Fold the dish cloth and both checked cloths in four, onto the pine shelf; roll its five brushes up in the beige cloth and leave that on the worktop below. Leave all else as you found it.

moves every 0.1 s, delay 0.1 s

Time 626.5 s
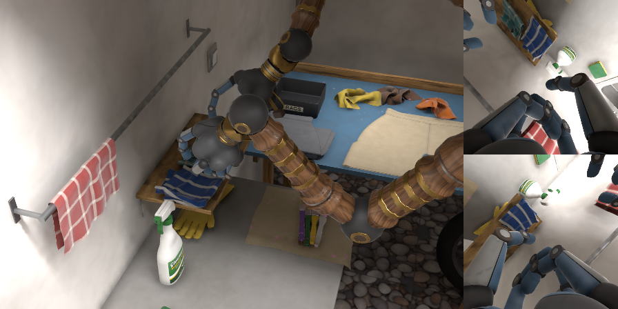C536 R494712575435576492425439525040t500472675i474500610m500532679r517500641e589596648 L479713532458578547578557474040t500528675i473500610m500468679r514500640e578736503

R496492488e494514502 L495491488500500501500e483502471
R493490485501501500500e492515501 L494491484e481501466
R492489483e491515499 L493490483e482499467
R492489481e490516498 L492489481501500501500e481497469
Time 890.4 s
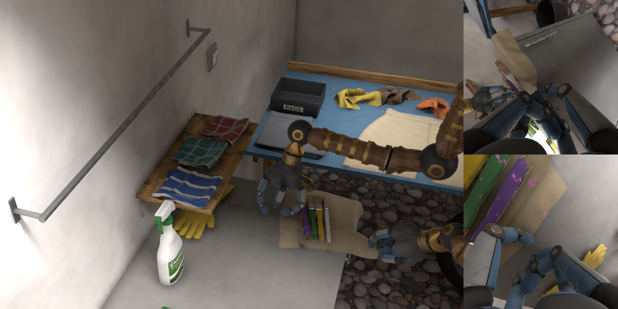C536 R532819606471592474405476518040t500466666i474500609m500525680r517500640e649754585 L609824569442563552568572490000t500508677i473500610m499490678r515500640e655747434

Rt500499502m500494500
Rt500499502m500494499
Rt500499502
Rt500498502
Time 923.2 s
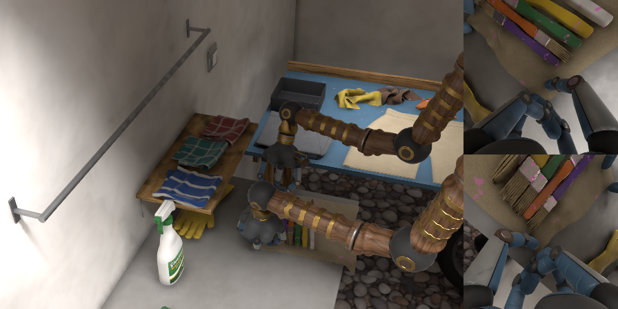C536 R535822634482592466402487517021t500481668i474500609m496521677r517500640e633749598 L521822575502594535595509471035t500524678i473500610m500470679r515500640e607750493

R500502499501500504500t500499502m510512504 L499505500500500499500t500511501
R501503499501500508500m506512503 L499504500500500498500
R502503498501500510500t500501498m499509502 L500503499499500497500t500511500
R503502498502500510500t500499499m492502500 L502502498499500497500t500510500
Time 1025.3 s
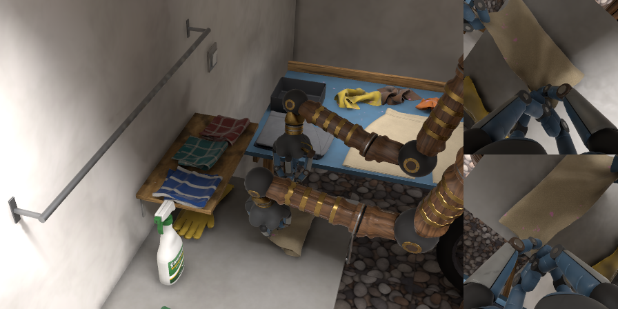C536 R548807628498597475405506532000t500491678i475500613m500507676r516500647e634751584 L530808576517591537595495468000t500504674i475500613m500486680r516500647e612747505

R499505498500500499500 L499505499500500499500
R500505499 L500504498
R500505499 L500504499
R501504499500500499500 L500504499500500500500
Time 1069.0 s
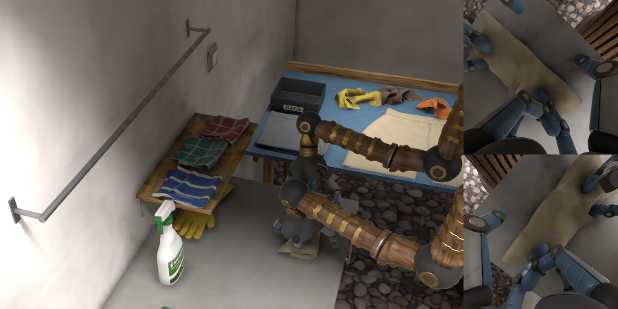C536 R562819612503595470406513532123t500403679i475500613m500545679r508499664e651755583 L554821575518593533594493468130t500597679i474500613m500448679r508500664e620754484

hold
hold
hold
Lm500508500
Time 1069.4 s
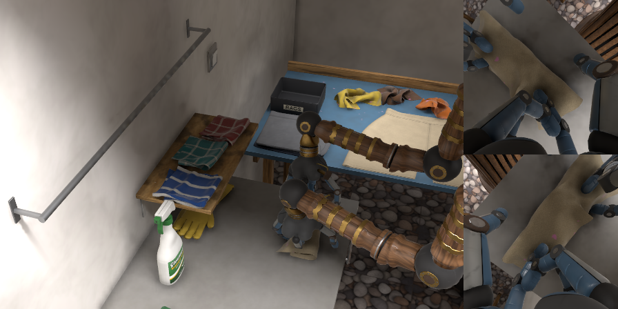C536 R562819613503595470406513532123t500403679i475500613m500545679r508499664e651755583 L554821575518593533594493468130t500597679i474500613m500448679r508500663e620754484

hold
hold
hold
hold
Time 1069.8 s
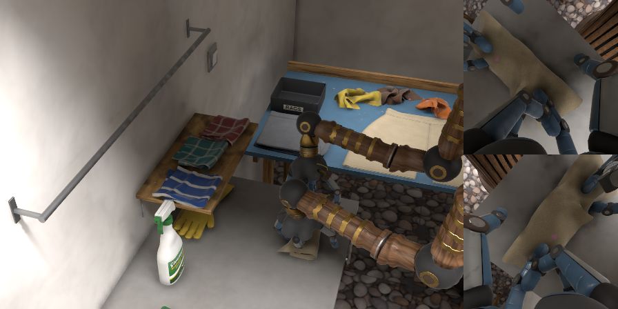C536 R562819613503595470406513532123t500403679i475500613m500545679r508499664e651755583 L554821575518593533594493468123t500597679i474500613m500455679r508500663e620754484

hold
hold
hold
hold
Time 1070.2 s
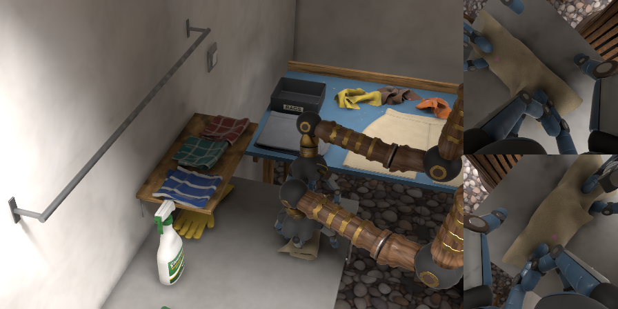C536 R562819613503595470406513532123t500403679i475500613m500545679r508499664e651755583 L554821575518593533594493468122t500597679i474500613m500455679r508500663e620754484

hold
hold
hold
hold
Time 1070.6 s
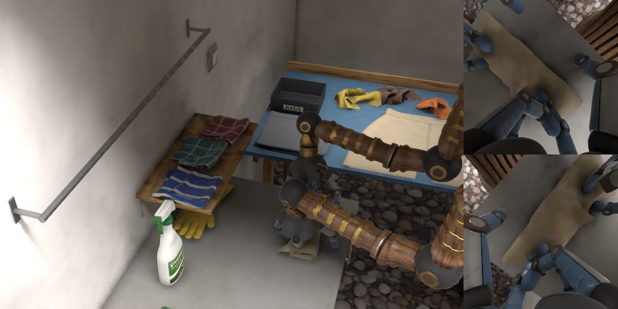C536 R562819613503595470406513532123t500403679i475500613m500545679r508499664e651755583 L554821575518593533594493468122t500597679i474500613m500455679r508500663e620754484

hold
hold
hold
hold
hold
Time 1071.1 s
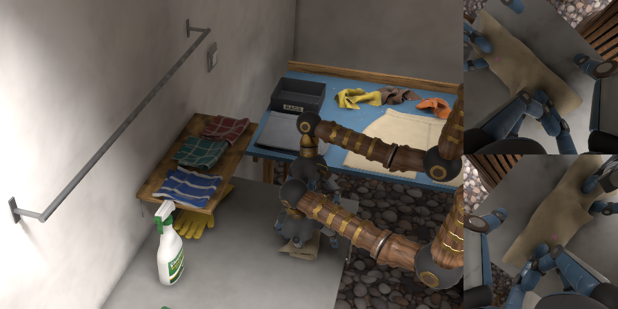C536 R562819613503595470406513532123t500403679i475500613m500545679r508499664e651755583 L554821575518593533594493468122t500597679i474500613m500455679r508500663e620754484

hold
hold
hold
hold
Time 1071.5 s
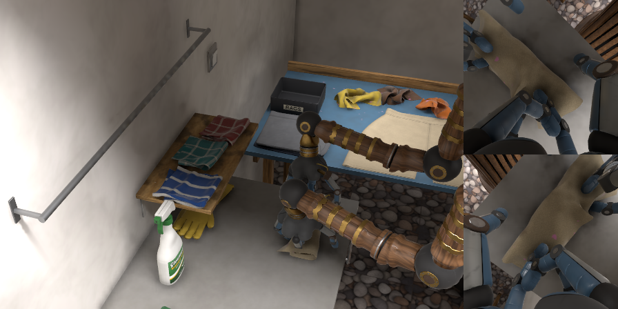C536 R562819613503595470406513532123t500403679i475500613m500545679r508499664e651755583 L554821575518593533594493468122t500597679i474500613m500455679r508500663e620754484

hold
hold
hold
hold
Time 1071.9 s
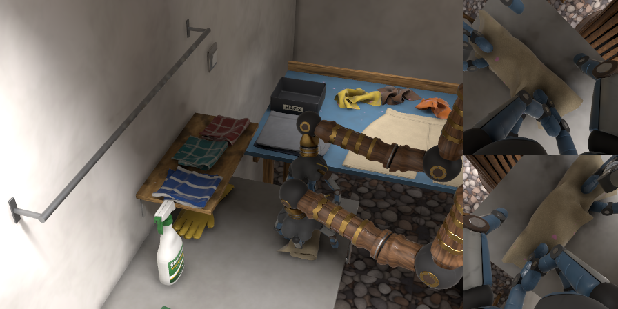C536 R562819613503595470406513532123t500403679i475500613m500545679r508499664e651755583 L554821575518593533594493468122t500597679i474500613m500455679r508500663e620754484

hold
R499500500 L500499500
R498500500 L499499500
R498500500 L498500500
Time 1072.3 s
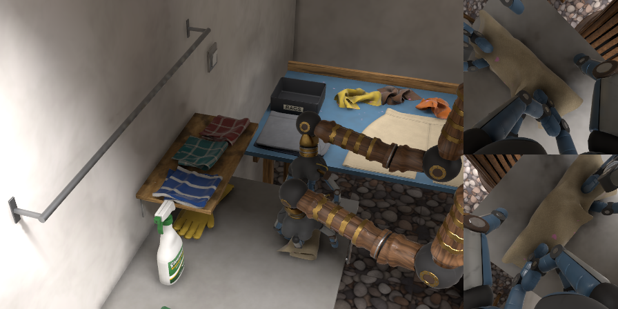C536 R561820613503595470406513532122t500403679i475500613m500545679r508499664e651755583 L554820576518593533594493468122t500597679i474500613m500456679r507500664e620754484

R497500500 L497500500
R496500500 L496500500
R496500500 L496499500
R496500501 L496499500
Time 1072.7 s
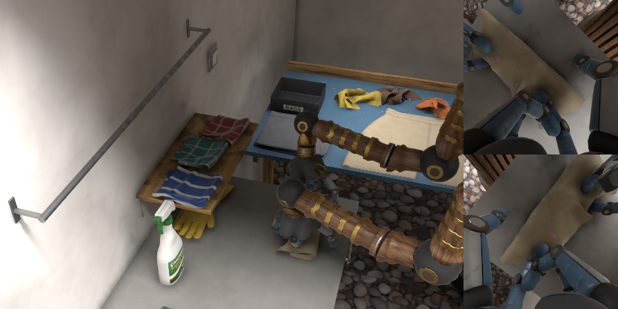C536 R560820613503595470406513532122t500403679i475500613m500545679r508499664e649754583 L552821576518593533594493468122t500597679i474500613m500456679r507501664e620753486

R497499501500500501500 L497499501
R497499500 L497499501
R497500500 L497499500
R497499500 L498500499500500500500
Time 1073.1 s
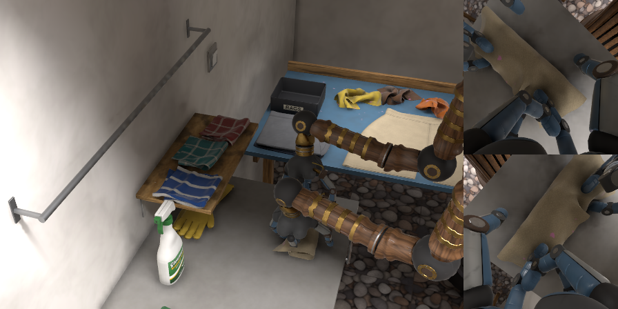C536 R558820614502595470406512532122t500403679i475500613m500545679r508499664e647754583 L550820577518592533594493468122t500597679i474500613m500456679r507501664e620753489

R498499499 L498500499
hold
hold
hold
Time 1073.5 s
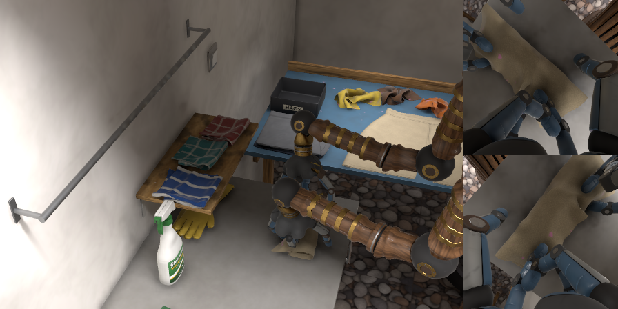C536 R557820614502595470406512532122t500403679i475500613m500545679r507499665e646754583 L549821577518592533594493468122t500597679i474500613m500456679r507501664e620752490

hold
Rm500494501
hold
Rm500493501
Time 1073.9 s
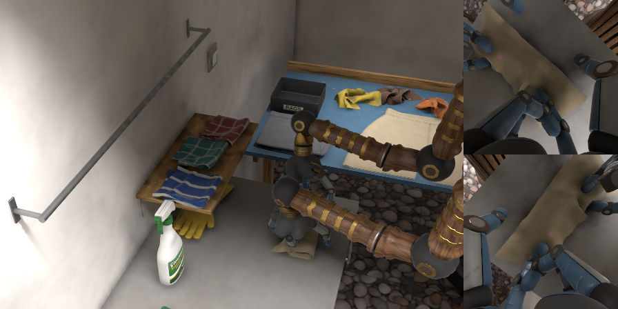C536 R557820614502595470406512532122t500403679i475500613m500544679r507499665e646754583 L549821577518592533594493468122t500597679i474500613m500456679r507501664e620752490

Rm500492499
Rm500493499
hold
hold
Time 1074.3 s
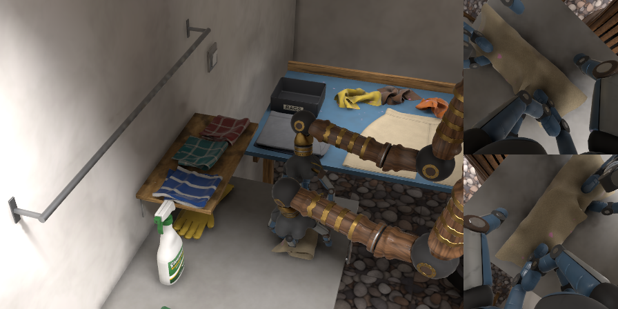C536 R557820614502595470406512532112t500403679i475500613m500534679r507499665e646754583 L549821577518592533594493468122t500597679i474500613m500456679r507501664e620752490

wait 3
Lm500506501
hold
Lm500507501
Lm500508499
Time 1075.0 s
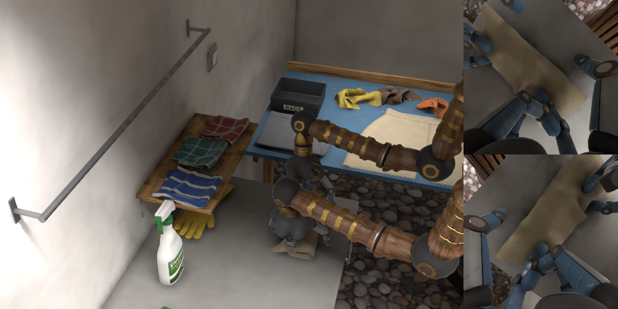C536 R557820614502595470406512532111t500403679i475500613m500533679r507499665e646754583 L549821577518592533594493468119t500597679i474500613m500459680r507501664e620752490

Lm500507499
hold
hold
hold
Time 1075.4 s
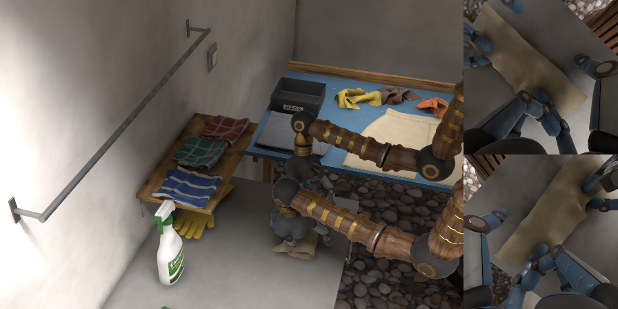C536 R557820614502595470406512532111t500403679i475500613m500533679r507499665e646754583 L549821577518592533594493468111t500597679i474500613m500467679r507501664e620752490

hold
hold
hold
hold
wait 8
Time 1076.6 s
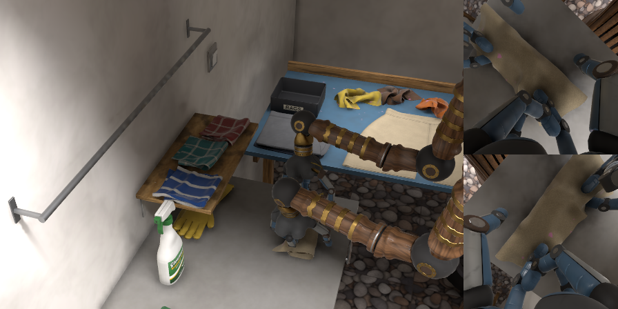C536 R557820614502595470406512532111t500403679i475500613m500533679r507499665e646754583 L549821577518592533594493468110t500597679i474500613m500467679r507501664e620752490

hold
hold
hold
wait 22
R499497500 L499497500
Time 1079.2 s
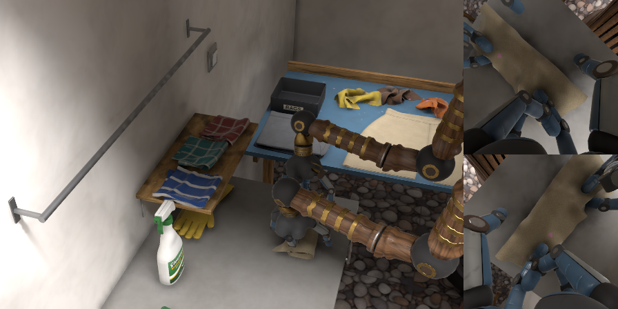C536 R557820614502595470406512532111t500403679i475500613m500533679r507499665e646754583 L549821577518592533594493468110t500597679i474500613m500467679r507501664e620752490

R497494500 L498494500
R496493501 L497493500
R496492501 L496493500
R496492501501500500500 L495491501499500500500
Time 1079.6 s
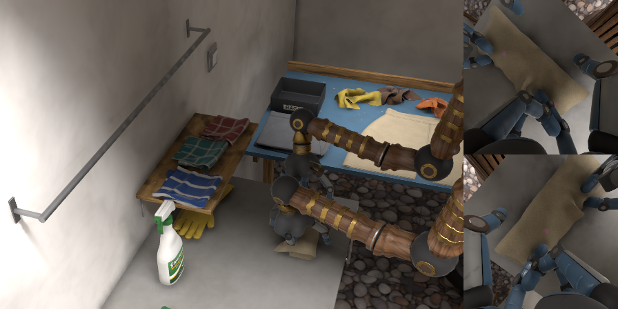C536 R556818615502595470406512532110t500403679i475500613m500533679r507500665e645754583 L548819577518592533594493468110t500597679i474500613m500468679r507500664e619752492

R495491501 L494490501498500501500
R494490502502499500500 L493490500497499501500
R494490503503499500500 L492490499497499501500
R494490504504499500500 L492489499497499501500
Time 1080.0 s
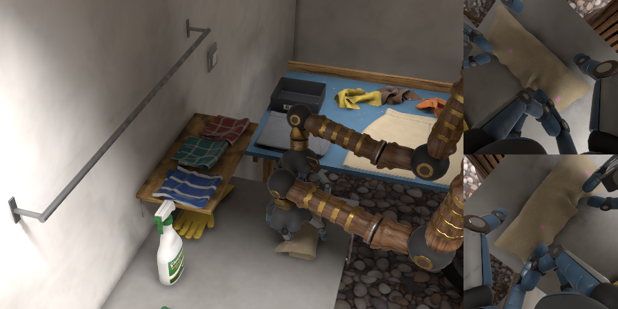C536 R553814616502596472406511531110t500403679i475500613m500533679r507500665e642753583 L545815578517593531595493469110t500597679i474500613m500468679r507500664e619751496

R494489505504498500500 L491488499496499502500
R493489506503498500500 L490488498495499502500
R493491506503499500500 L490489498496499502500
R494492505504499500500 L490492498496499502500
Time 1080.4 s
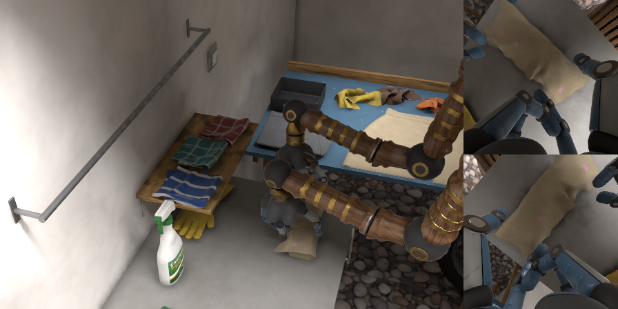C536 R550810619503597476405510530110t500403679i475500613m500533679r507500665e638752583 L541810578515595526595493470110t500597679i474500613m500468679r506500664e617749502

R493493504504498500500 L490493499495499501500
R493493504504498500500 L491493499495499501500e495491520
R494494503504499500500 L491494498495499502500
R494495503505499500500 L492495499495499502500
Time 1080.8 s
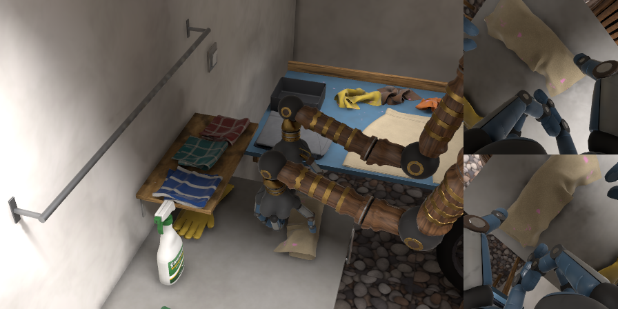C536 R547807622503598482404508528110t500403679i475500613m500533679r507500665e634751583 L536807577513597520596493472110t500597679i474500613m500468679r506500664e615746508

R494495502505498500500 L492495500495499502500
R494495502504498500500 L492495499495499502500
R495496502503499500500 L492495499496499502500
R496496502503499500500 L494496499496499502500
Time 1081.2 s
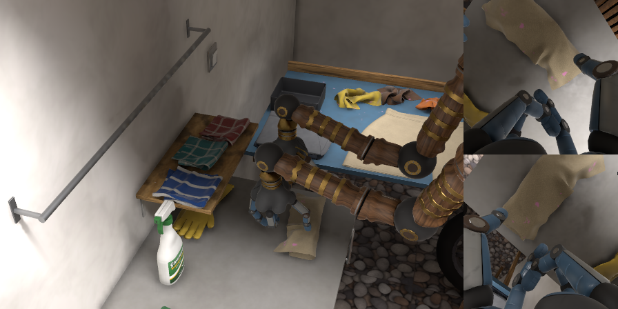C536 R544805624504599488404507526110t500403679i475500613m500533679r507500665e632751582 L531805577510599512596493474110t500597679i474500613m500468679r506500664e613743513

R496497501503499500500 L494497499496499502500
R496498501503499500500 L495498500497500502500
R497498500503499500500 L496498500497500501500
R497498500503499500500 L497499499497499501500
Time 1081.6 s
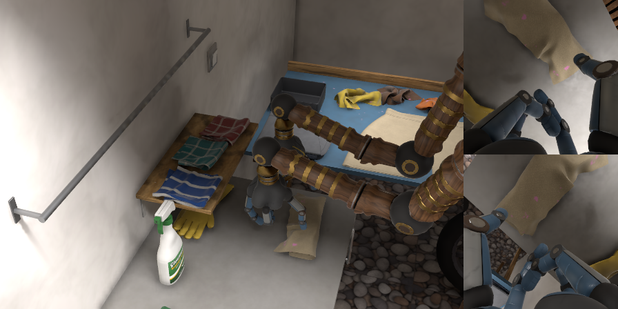C536 R542805625504600492403506525110t500403679i475500613m500533679r507500665e630750582 L528804577508599507597494475110t500597679i474500613m500468679r506500664e611742516

R498498500502499500500 L497499498498499501500
R499499499
L500499499
hold
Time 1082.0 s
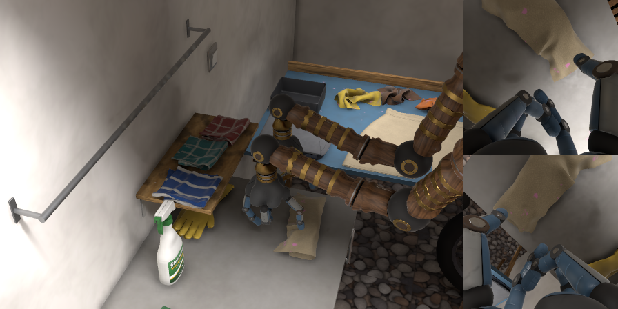C536 R540804626505600495403506524110t500403679i475500613m500533679r507500665e629750582 L527804577507600504597494476110t500597679i474500613m500468679r506500664e610741518

hold
R504499498 L504499499
R507499497 L507499498501500500500
R508499496499500501500 L510499498502500500500
R509499495498500501500 L511500497502500500500
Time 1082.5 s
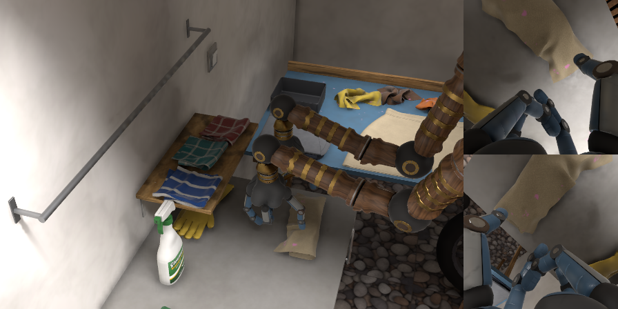C536 R542804626505600495403506524110t500403679i475500613m500533679r507500665e631750582 L528804577507600505597495476110t500597679i474500613m500468679r506500664e611741517

R511500495498501500500 L512501497502501499500
R511500494498501500500 L512500498503501499500
R512500494498500501500 L513501498503500499500
R513500494498500501500 L514502497503500499500
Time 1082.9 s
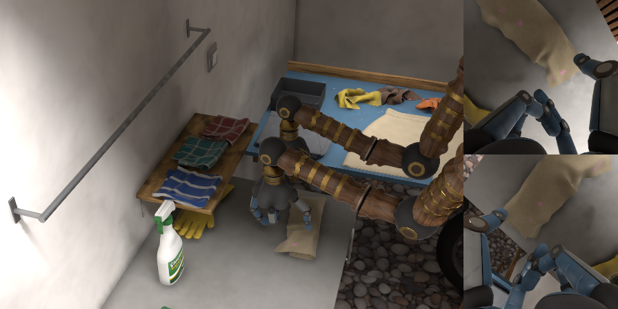C536 R546804624503600492403505525110t500403679i475500613m500533679r507500665e635752582 L533804577507599508597495475110t500597679i474500613m500468679r506500664e614744513

R513500493498501501500 L515502497503501499500
R514501493498501500500 L515502497503500499500
R513501493497500500500 L516502497503500499500
R513502492497500501500 L515503497504501499500
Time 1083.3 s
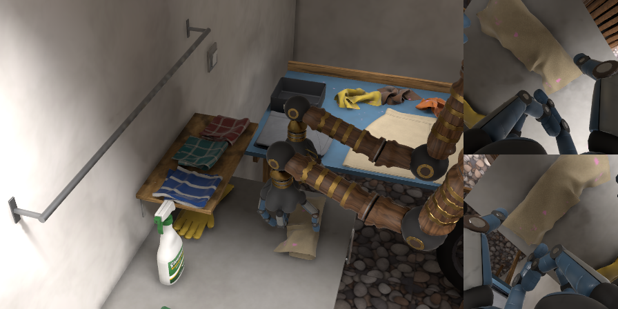C536 R551805621502599490403505525110t500403679i475500613m500533679r507500665e642753582 L538805577508599512597495475110t500597679i474500613m500468679r506500664e617747506

R512501492497501501500 L515504497504501499500
R513502492497501500500 L516503498504500499500
R513503491497501501500 L516504498504500498500
R513504491497501501500 L516505497504501498500e505505486
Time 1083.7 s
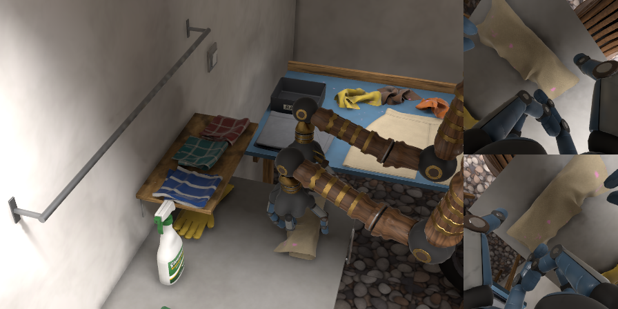C536 R557806618501599485404505526110t500403679i475500613m500533679r507500665e648754582 L546807576509598517596495474110t500597679i474500613m500468679r506500664e620750498

R511505491497500501500 L515505497504501499500
R510505492497500500500 L514506497503500499500
R509505494498501500500 L511506497503500499500
R508506495498501501500 L508506497503500499500
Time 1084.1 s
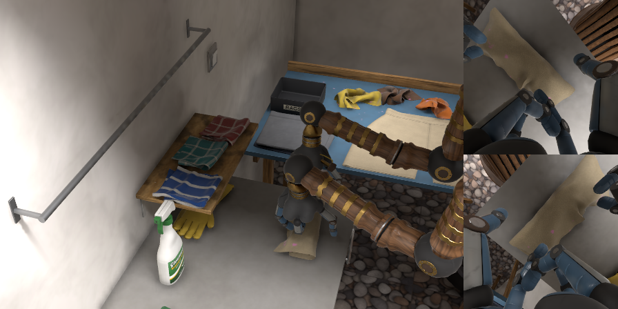C536 R562808614500598481404505527110t500403679i475500613m500533679r507500665e655755583 L553810576511597522596495473110t500597679i474500613m500468679r506500664e622753490

R506507496 L506507496
R505507498 L506508497
R504507498 L504508498501501500500
R503506498 L503506498
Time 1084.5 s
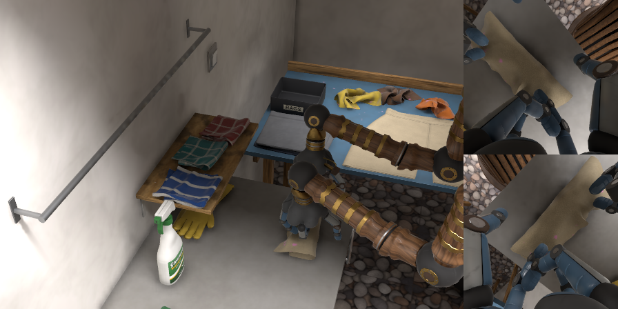C536 R564812613499598479404505527110t500403679i475500613m500533679r507500665e659755583 L555813575512596524596495473110t500597679i474500613m500468679r506500664e621754485

R502503498 L502503498
R501501499
hold
hold
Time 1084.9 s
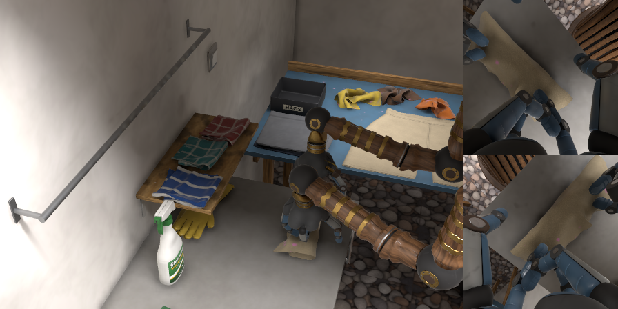C536 R565814613499598479404505527110t500403679i475500613m500533679r507500665e660755583 L556815575512596525596495472110t500597679i474500613m500468679r506500664e621754483

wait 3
L501500499
R501500498
L501500500
L501501500
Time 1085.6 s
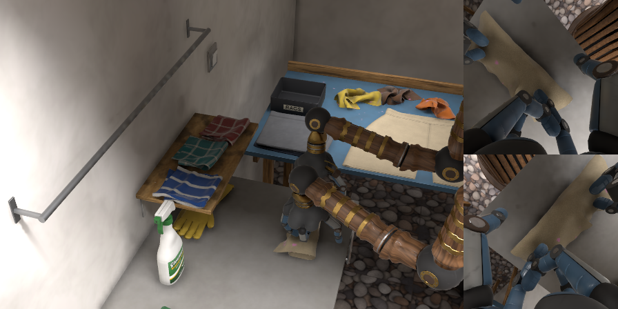C536 R565814613499598479404505527110t500403679i475500613m500533679r507500665e660755583 L556815575512596525596495472110t500597679i474500613m500468679r506500664e621754483

hold
hold
R501500499 L501500499
hold
hold
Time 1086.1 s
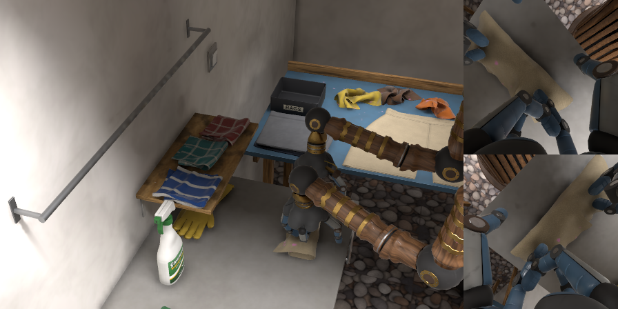C536 R565814613499598479404505527110t500403679i475500613m500533679r507500665e660755583 L556816575512596525596495472110t500597679i474500613m500468679r506500664e621754483

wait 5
L501500498
R502500498 L502500498
R503500498 L503500499
R504499498 L503500498
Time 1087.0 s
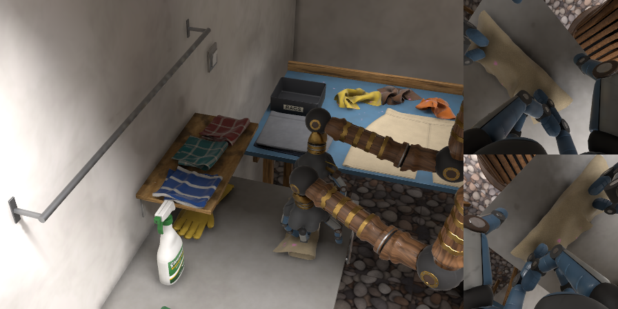C536 R565815613499598479404505527110t500403679i475500613m500533679r507500665e660755583 L557816575512596525596495472110t500597679i474500613m500468679r506500664e621754483

R504499498 L504500498
R504500498 L505500498
R505500498 L505500498
R505500498 L505501499
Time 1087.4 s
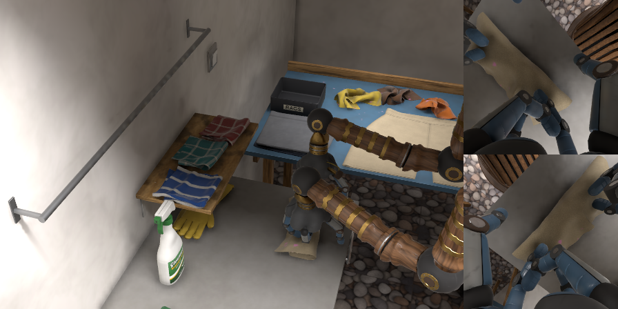C536 R567815612499598479404505527110t500403679i475500613m500533679r507500665e662756583 L558816574512596525596495472110t500597679i474500613m500468679r506500664e621754481

R505501497m499499500 L505501499
R505501497 L505500498
R505501498 L505500498
R506500498m499501501 L505501498500499499500
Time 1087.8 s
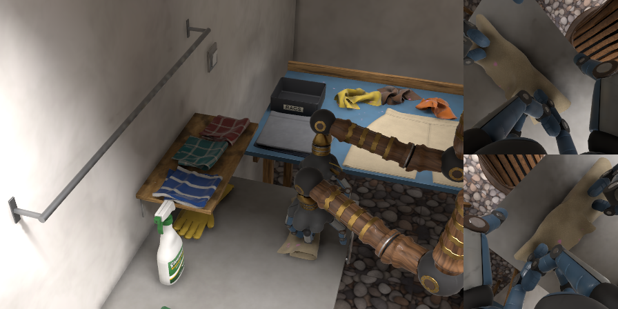C536 R569815611499598479404505527109t500403679i475500613m500531679r507500665e664756584 L560817574512596525596495472110t500597679i474500613m500468679r506500664e621755479

R506500497m499502501 L505501497
R506501497m499504502 L505500497
R506500498m500505502 L506499498
R506500498m500505502 L506500499
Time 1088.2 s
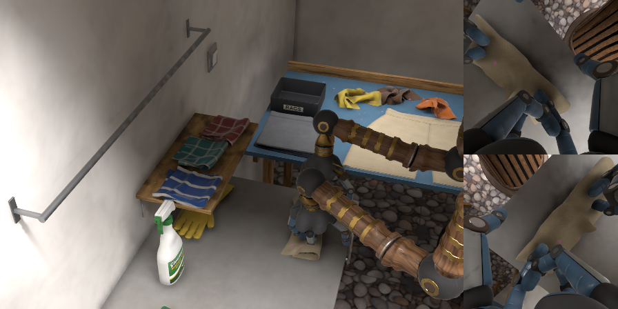C536 R571815611499598479404504527109t500403679i475500613m500531679r507500665e667755584 L562817574512596525596495473110t500597679i474500613m500468679r506500664e621755477

R506501498 L505500498
R506501498m499503501 L505500498
R505501498m499501500 L505500498
R505501498500499499500m498499500 L504500498
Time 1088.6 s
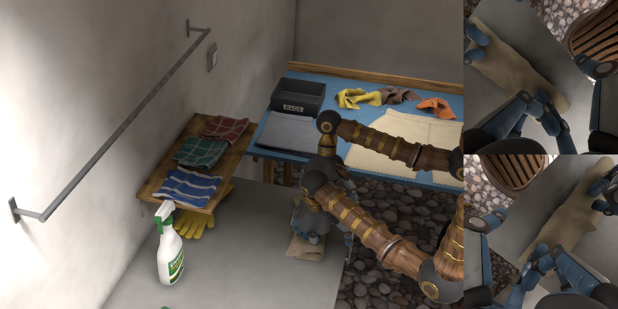C536 R573815610498598479404504527112t500403679i475500613m501534680r507500665e669755584 L564817573512596525596495473110t500597679i474500613m500468679r506500664e620755474

R505500498m498498499 L504500498
R505500498m497497499 L504500498
R504501498m498498500 L504500498
R503500498m500499501 L504500499
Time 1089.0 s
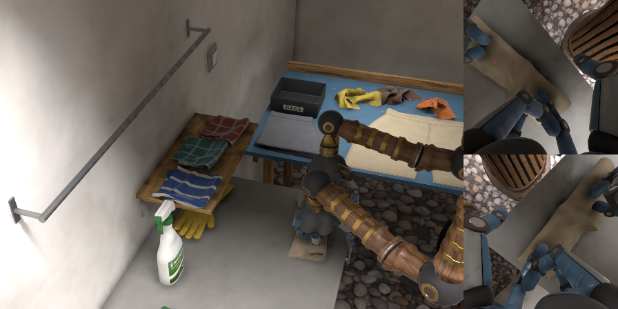C536 R575815610499598479404505526109t500403679i475500613m499532678r507500665e671755584 L565818573512596525596495473110t500597679i474500613m500468679r506500664e620755472

R503500498m501501502 L503500499
R503500498m501503502 L503500499
Rm501504501
R502500499m501506501 L501500499
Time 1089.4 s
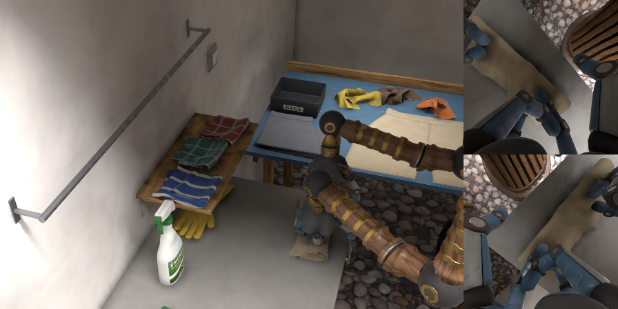C536 R576815610499598479404505527108t500403679i475500613m500530679r507500665e672755584 L566818573512596525596495473110t500597679i474500613m500468679r507500664e620755471

Rm501508501
Rm500508501
hold
Rm499505502
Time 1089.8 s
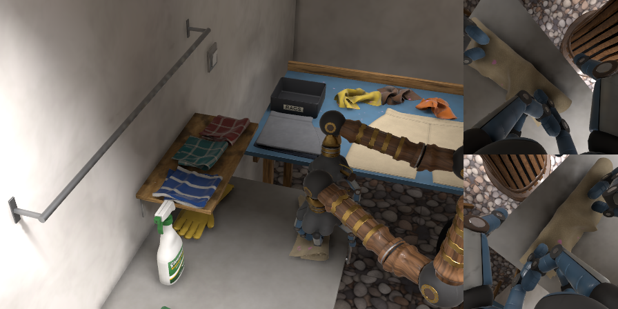C536 R576815610499598479404505527112t500403679i475500613m501534679r507500665e673755584 L566818573512596525596495473110t500597679i474500613m500468679r507500664e620755471

Rm498502502
Rm497497502
Rm497494501
Rm497494501
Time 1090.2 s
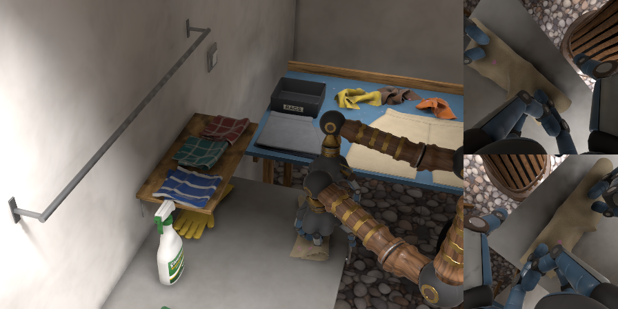C536 R576815610499598479404505526111t500403679i475500613m500533679r507500665e672755584 L566818573512596525596495473110t500597679i474500613m500468679r507500664e620755471

Rm498495500
Rm499498499
Rm501504499
Rm502506500
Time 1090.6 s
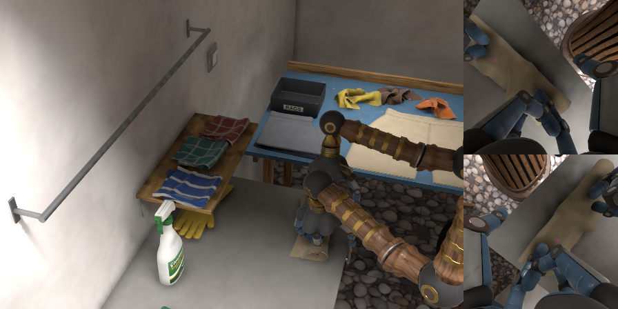C536 R576815610499598479404505526105t500403679i475500613m498527679r507500665e672755584 L566818573512596525596494473110t500597679i474500613m500468679r507500664e620755471

Rm503506500
Rm503507500
Rm503508501
Rm502508502
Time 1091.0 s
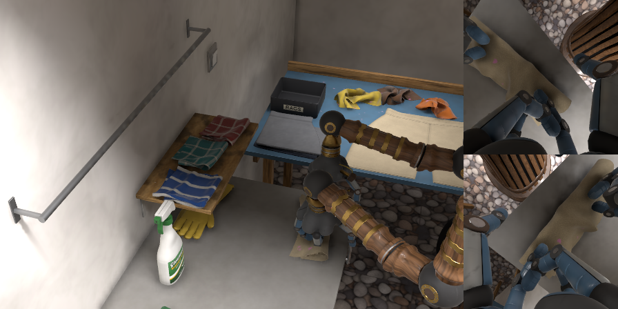C536 R576815610499598479404505527111t500403679i475500613m502533678r507500665e672755584 L566818573512596525596494473110t500597679i474500613m500468679r507500664e620755471

Rm499505503
Rm497499502
Rm494494501
Rm493494501
